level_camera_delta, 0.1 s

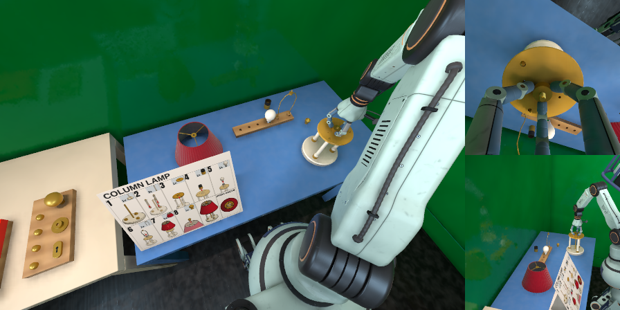R 431 602 465, 1 100 0, -95 1 -30, 31, tips 0 -24 146, 20 11 146, -20 11 146. Base. Head -18 61. Camera 793, 0 87 49, 100 0 0

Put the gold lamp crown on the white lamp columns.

R500500500500500500516t500493500i508505500m494505500 B500500500 E501500
